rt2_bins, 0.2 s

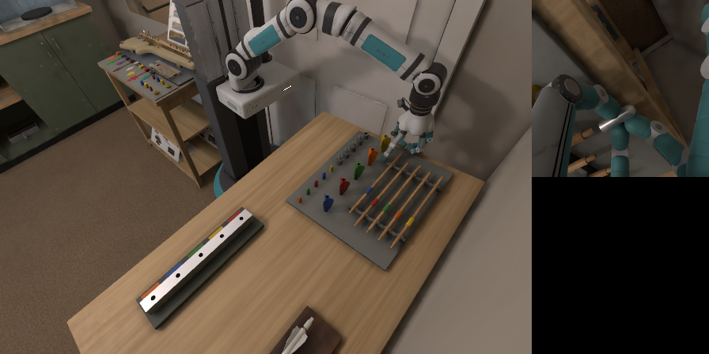R 722 182 24, 5 -1 -100, 99 11 5, 10, tips 0 -14 133, 101 -33 138, 7 10 133, -8 10 133, -102 -34 138. Base. Camera 977 -563 718, -55 34 -76, 63 76 -11

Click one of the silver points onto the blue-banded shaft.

0 129 128 126 128 128 128 255 128 128 128 128 128 128 128 128 128 128 128 128 128 128 128 128 128 128
